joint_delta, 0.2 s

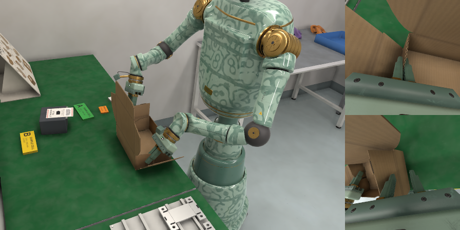R joints 25 34 -39 108 68 -91 73, 446 -159 113, 30 30 -91, -1 -95 -31, 36. L joints 27 25 -66 94 10 -73 92, 475 110 35, 71 -2 -71, -3 -100 -1, 2. Torso joints 429. Base. Camera 895 988 880, -43 -73 -54, -88 46 7

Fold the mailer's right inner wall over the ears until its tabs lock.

R522454474456488486509503 L499499497496494504501498 B500500500
